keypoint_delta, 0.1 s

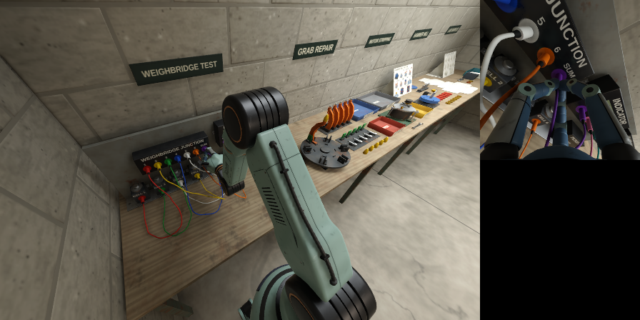R -159 511 592, -51 10 85, 72 -49 49, 1, tips 0 -8 146, 4 3 145, -10 7 147. Base. Camera 1567, 0 69 72, 100 0 0

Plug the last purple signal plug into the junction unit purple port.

R493501513501494501494498497t500506497i497497498m509493495 B500500500
